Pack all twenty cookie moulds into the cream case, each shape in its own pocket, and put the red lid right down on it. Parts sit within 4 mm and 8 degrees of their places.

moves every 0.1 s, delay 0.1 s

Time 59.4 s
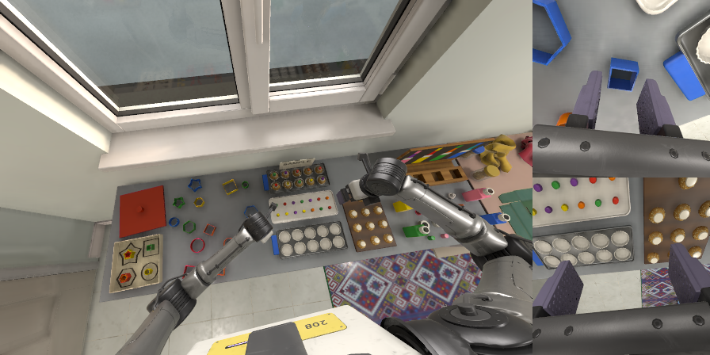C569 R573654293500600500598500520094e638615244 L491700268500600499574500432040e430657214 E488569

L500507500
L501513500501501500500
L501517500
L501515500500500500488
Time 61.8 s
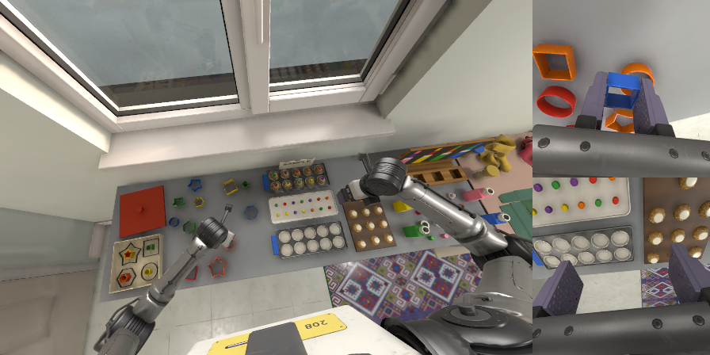C569 R573654293500600500598500520094e638615244 L453696263500600500590500456030e404650197 E488569

L444500492500485500500
L444501493500486500500
L443501493500486501500
L444501493500486501500
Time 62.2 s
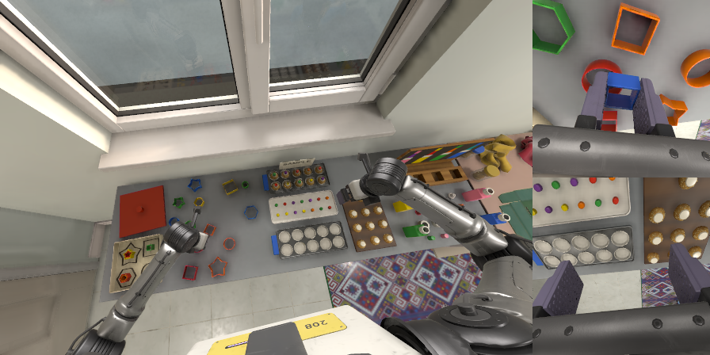C569 R573654293500600500598500520094e638615244 L429695259500600500597500475030e391642187 E488569

L444501492500486500500
L444502492500486500500
L443503493500487500500
L444504493500488500500
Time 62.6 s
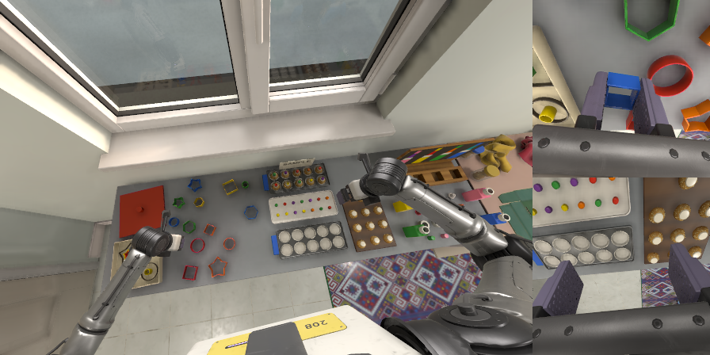C569 R573654293500600500598500520094e638615244 L406696256500600500600500495030e382633180 E488569

L446504493500489500500
L449505493500490500500
L461504495500491500500
L475503496500493501500
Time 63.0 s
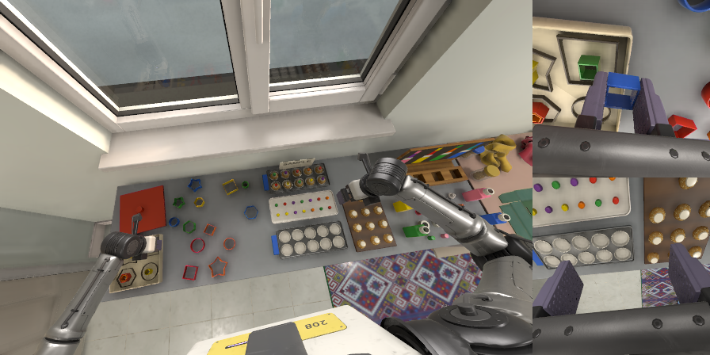C569 R573654293500600500598500520094e638615244 L383698253500600500599500512030e376626176 E488569

L489502498500496501500
hold
hold
hold
